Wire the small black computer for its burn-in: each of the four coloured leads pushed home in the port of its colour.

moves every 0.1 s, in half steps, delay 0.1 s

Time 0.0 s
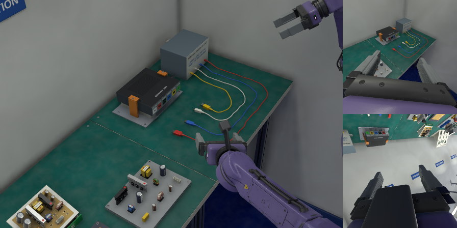C541 R581695582412547492499481402094e663745600 L523717480487538591599511509094e581686363

hold
B505500500
B517500500
B534500500
B548500500
B557500499
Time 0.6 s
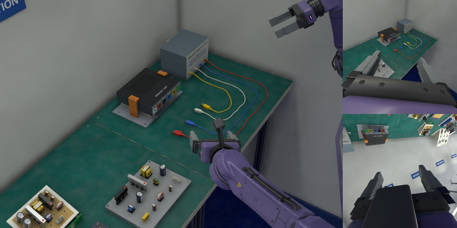C541 R568694585412547492499482402094e651745603 L510717483487538591599511509094e570686366

B558500499
B552500499
B539500500
B523500500
hold
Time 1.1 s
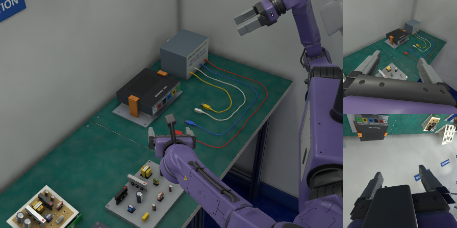C541 R547695590412547492499481402094e629745607 L489718488488539591599511509094e547686371

hold
hold
hold
hold
hold
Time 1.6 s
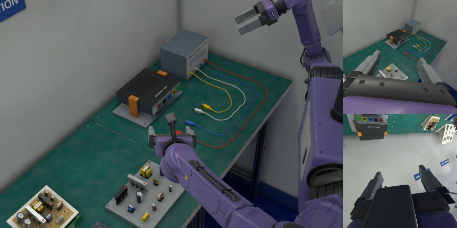C541 R548695590412547492499481402094e629745607 L490717487487538591599511509094e547686371

hold
hold
hold
R500506500e500506500 L500506500e500506500
R497518500e500516500 L497518500e500516500
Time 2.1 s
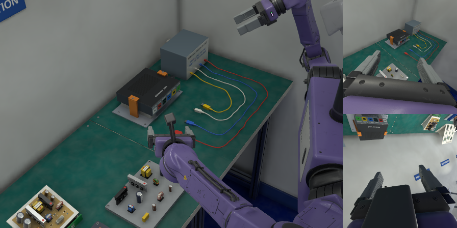C541 R548695590412547492499481402094e629745607 L490718487487538591599511509094e547686371

R499532501e500532500 L500532500e500532500
R500544500e500546500 L500546500e500544500
R501556499e500558497 L500556500e499554499
R501562499e502562496 L500562500e497556500
R500562500e502562496 L500562500e499556499
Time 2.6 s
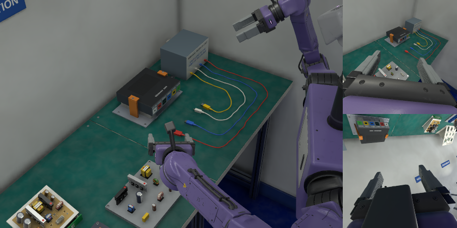C541 R548705590412547492499481402094e629755607 L490727487487539591599511509094e547695371

R500558500e501558499 L500558500e500554500
R500556500e500554500 L500554500e500556500
R500554500e500554500 L500552500e500556500
R500554500e500554500 L500552500e500554500
R500550500e499550501 L500552500e500552500
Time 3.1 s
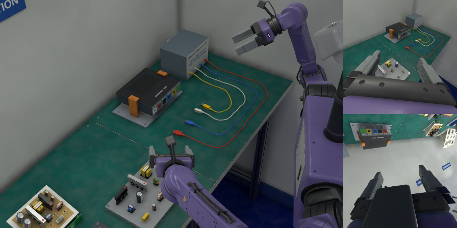C541 R548717590412547492499481402094e630767606 L490739487487539591599511509094e547707371

R500552500e500552500 L500552500e500552500
R500550500e500550500 L500552500e500552500
R500552500e500552500 L500550500e500552500
R500552500e500552500 L500552500e500552500
R500552500e500552500 L500552500e500552500
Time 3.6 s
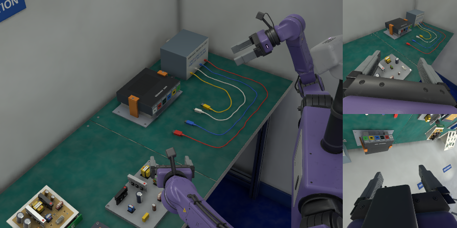C541 R548729590412547492499481402094e630778606 L490752487487538591599511509094e547718371

R500550500e500550500 L500550500e500550500
R500548500e500548500 L501550499e500550500
R500546500e499546501 L501546499e501548499
R500540500e498540504 L500540500e503546500
R501528499e498528507 L500528500e504536502
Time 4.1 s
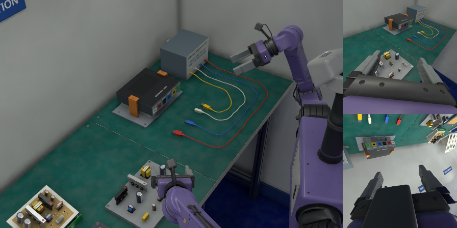C541 R548738590412547492499481402094e629788607 L490761487487538591599511509094e547728371

hold
hold
hold
hold
hold
hold
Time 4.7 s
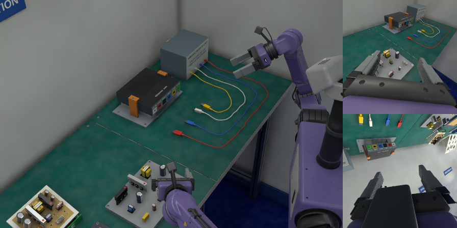C541 R548740590412547492499481402094e629790607 L490762487487538591599511509094e547731371

hold
R497502500504498499500
R493504501513494497500
R484508500529488493500
R476512500543482491500
R469516498557474486500
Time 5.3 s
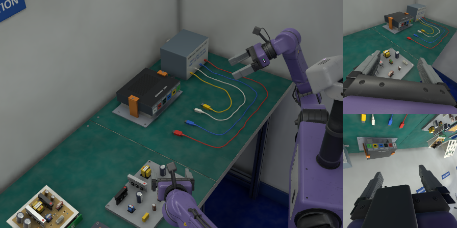C541 R545741590414551494506499400094e630787608 L490763487487538591599511509094e547731371

R462520499570466483500
R455528497582458478500
R448534495591448473500
R442540492597440470500
R438546491600430465500
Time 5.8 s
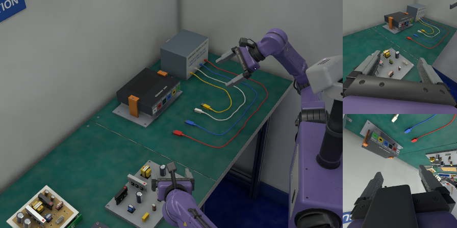C541 R536747589424566502538547420094e629772612 L490763487487538591599511509094e547731371

R438554488601422464500
R437560483600416459500
R439564482596412458500
R440568481592410456500
R445570480585410454500e441428494
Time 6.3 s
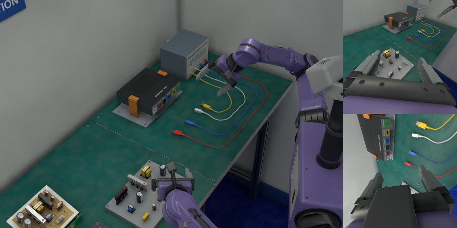C541 R523759586442580515581559501094e621753613 L490763487487539591599511509094e547731371

R450570477576412456500e435442490
R456566478566418457500e437452489
R463562479558424462500e443460487
R470554481547434466500e451468487
R477544483537446472500
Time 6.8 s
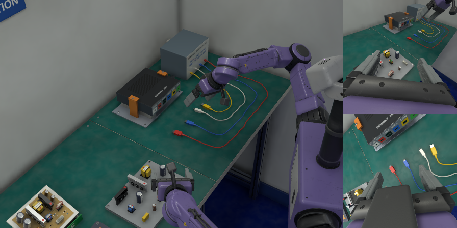C541 R514773582455586525571516569094e608742611 L490763487487539591599511509094e547731371

R484532488527460479500
R491522492518476487500
R496512496509488495500
hold
R500500500500498500500
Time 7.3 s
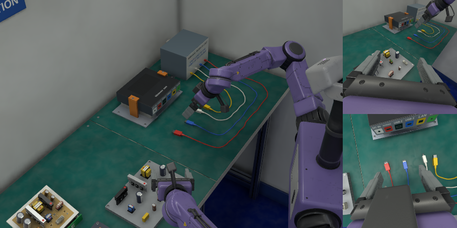C541 R511778580459586529557500582094e604740609 L490763487487538591599511509094e547731371

hold
hold
R500520506499498499460
R499544511497494497460
R500574521496492496460
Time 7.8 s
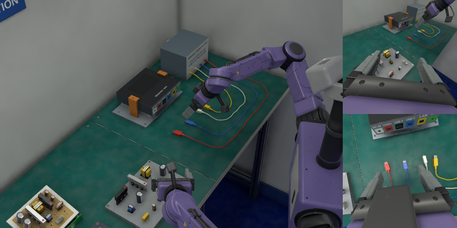C541 R511782581459587527555500583053e605741610 L490763487487538591599511509094e547731371

R498588528496490496467
R498584528496492496500
R497566524496492496500
R499540514
hold
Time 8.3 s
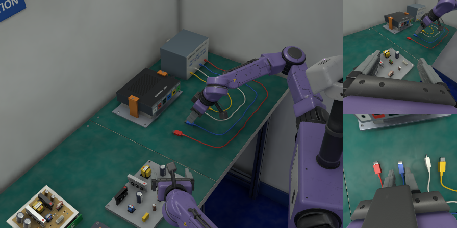C541 R511796586461589523551500586028e607748612 L490763487487539591599511509094e547731371

hold
hold
R499516501500498500500
R497532503
R497538503
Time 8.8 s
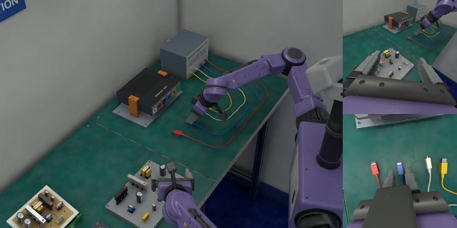C541 R511799586461589522550500587028e607749612 L490763487487538591599511509094e547731371

R496530501500498500500
hold
hold
R500502500
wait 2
R500502500500500500472
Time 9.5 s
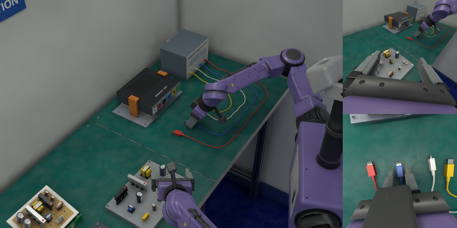C541 R510802586460589522549500587028e607750612 L490763487487538591599511509094e547731371

hold
R500502500
hold
R500498500
R500490500
R497476505500502500500
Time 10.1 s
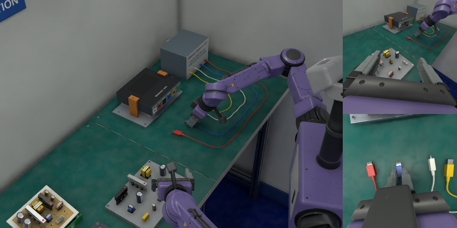C541 R510802586460589522549500587014e607750612 L490763487487538591599511509094e547731371

R492458512500504500500
R481446530500508500500
R469440552500508500500
R457446573500510500500
R450458585500510500500
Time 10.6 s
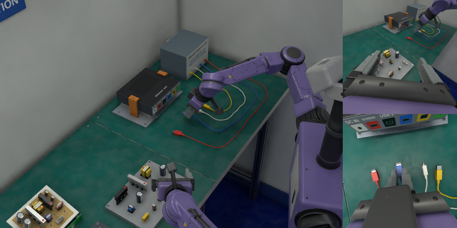C541 R505791596462589524554500584014e605746611 L490763487487538591599511509094e547731371

R449470578501508501500
R452482561501506501500
R465490539
hold
hold
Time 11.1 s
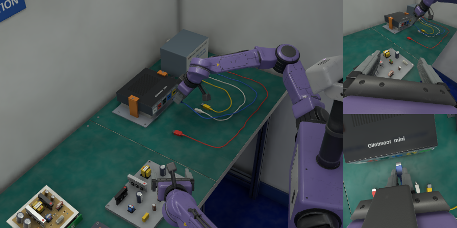C541 R497788606462589525557500582014e600743609 L490763487487538591599511509094e547731371

R499500501
hold
hold
R494502502
R491502505
R487502509
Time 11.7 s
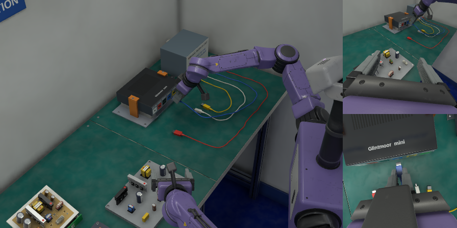C541 R496788607462589526556500583014e599743609 L490763487487538591599511509094e547731371

R487500509
R485500510
R487498509
R484500512
R482500513
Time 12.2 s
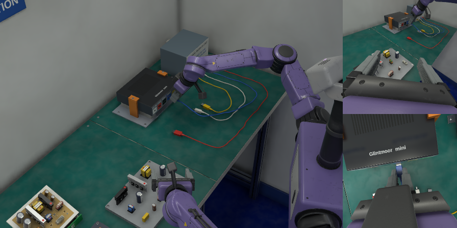C541 R494788608463590525556500583014e597742608 L490762487487538591599511509094e547731371

R479500516
R476500518
hold
R481502514
hold
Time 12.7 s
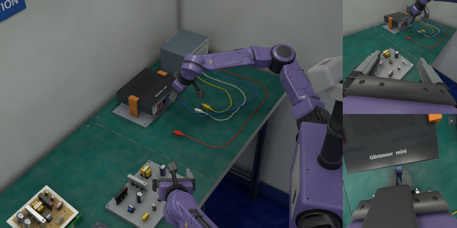C541 R493788609464590524556500583014e595742608 L491762487487538591599511509094e547731371

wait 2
R490502509
R496502504
R500502500
R503500497
R503500497
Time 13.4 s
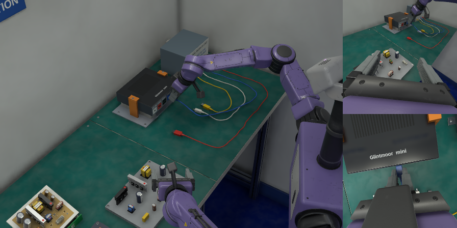C541 R493788609463589526557500582014e596742608 L490763487487538591599511509094e547731371

hold
hold
R500500497500500500510
R499498499499500499506
R501490499
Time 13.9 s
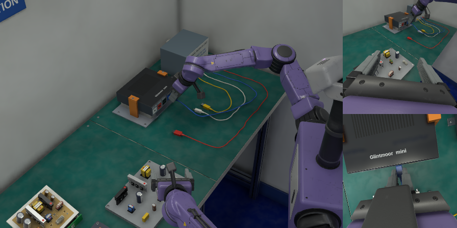C541 R493788608462589526557500583023e596742608 L490763487487538591599511509094e547731371

R504482496
R512474481500496500500
R521472460501494501500
R523488432501490501500
R518512409501490501500
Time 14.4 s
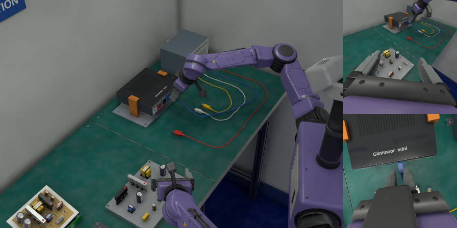C541 R495784605462589525555500584020e598741609 L490763487487539591599511509094e547731371

R512532393500490500500
R510542387500490500500
R510544387500490500500
R511546394500488500500
R508542413500488500500
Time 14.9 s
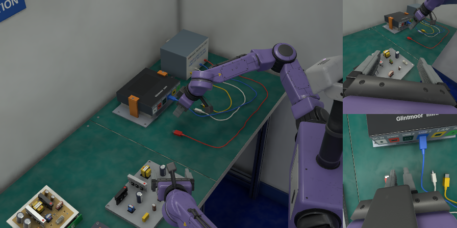C541 R498791582460589523549500587020e594741607 L490763487487539591599511509094e547731371

R507536435499490501500
R504524462
R501512483499496501500
hold
R500500500
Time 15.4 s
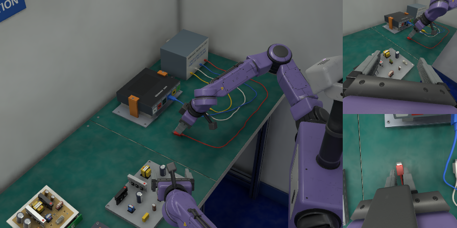C541 R499797572458588520544500590020e592741606 L490763487487539591599511509094e547731371

hold
R500502500500500500511
R499514501
R496528504
R494532502
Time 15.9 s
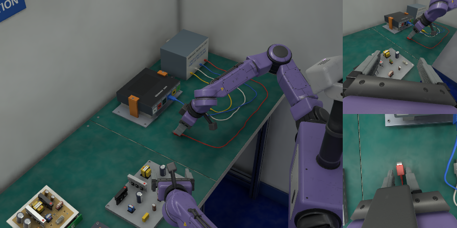C541 R498799572458588520543500590031e591741606 L490763487487538591599511509094e547731371

R494526502
hold
R499506501
hold
hold
R500500500500500500468
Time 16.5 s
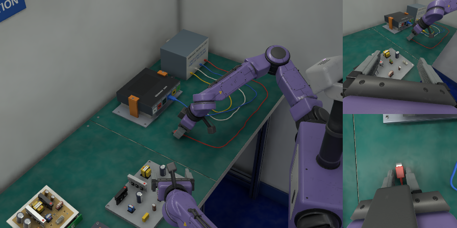C541 R497802572458588520543500590031e590742606 L490763487487538591599511509094e547731371

hold
hold
hold
R500496500
R500488500
R497470508500504500500
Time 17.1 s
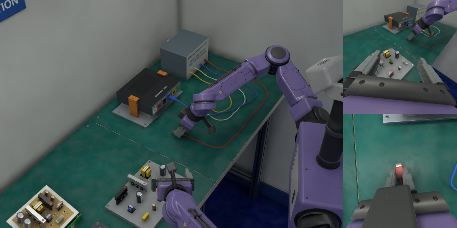C541 R497802572458588520543500590019e591742606 L490763487487538591599511509094e547731371

R490446525500512500500
R478434554500520500500
R464434586500524500500
R453448598500522500500
R449466590
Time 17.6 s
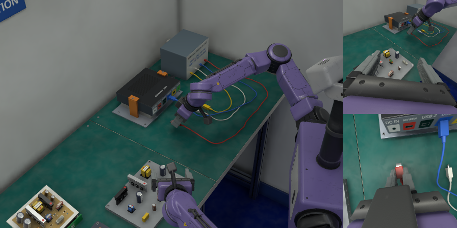C541 R493791582460588524553500585019e590739605 L490763487487538591599511509094e547731371

R458482564
R474492534501502501500
hold
hold
hold
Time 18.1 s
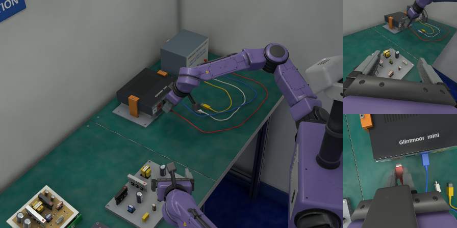C541 R487788592461588526557500582019e588739604 L490763487487538591599511509094e547731371

hold
R494500502
R491502505
R485502508
R485500508
R485500510
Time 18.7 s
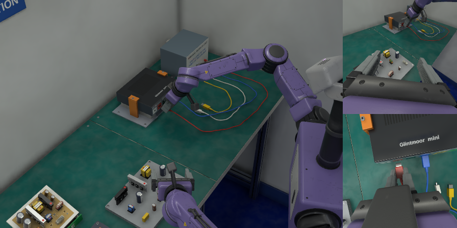C541 R485788593461588526556500583019e586739603 L490763487487538591599511509094e547731371

R485500510
R485498510
R484498512
R481500514
R479500516
